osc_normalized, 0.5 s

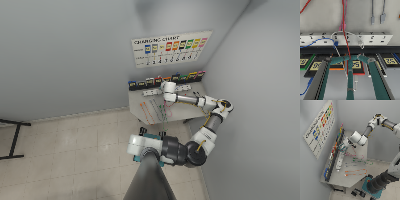R 563 -6 129, 47 17 -86, 11 96 25, 0, tips 0 -4 201, 3 3 200, -4 4 201. Base. Camera 38 4 1080, 35 7 -93, 20 -98 0

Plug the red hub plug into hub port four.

[-0.274, -0.008, 0.150, 0.000, 0.000, 0.000, 0.78, 0.000, 0.000, 0.000, 0.000, 0.000, 0.000, 0.000, 0.000, 0.000, 0.000, 0.000, 0.000]
